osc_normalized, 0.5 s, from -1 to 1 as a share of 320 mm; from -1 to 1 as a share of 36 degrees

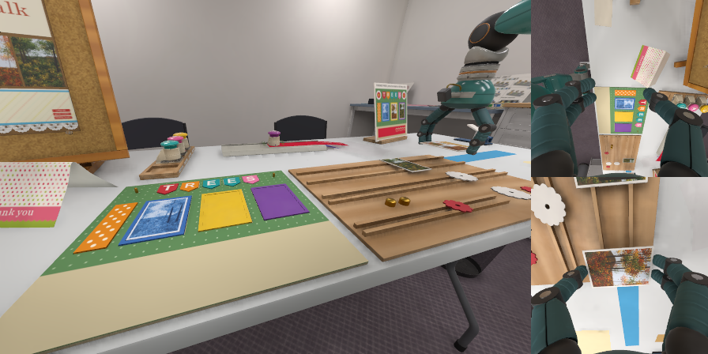R 517 -607 820, 1 0 -100, 100 1 1, 89, tips 0 -54 146, 12 52 146, -12 53 146. L 399 294 1045, 0 0 -100, 100 0 0, 67, tips 0 43 146, 12 -41 146, -12 -41 146. Base. Head -14 24. Camera 183 -23 929, 89 -23 -41, -25 -97 0

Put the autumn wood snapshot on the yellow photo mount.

[-0.052, 0.407, 0.064, 0.000, 0.000, 0.000, -0.19, 0.000, 0.000, 0.000, 0.000, 0.000, 0.000, 0.000, 0.000, 0.000, 0.000, 0.000, 0.000, 0.000, 0.000, 0.000, -0.07, 0.000, 0.000, 0.000, 0.000, 0.000, 0.000, 0.000, 0.000, 0.000, 0.000, 0.000, 0.000, 0.000, 0.000]
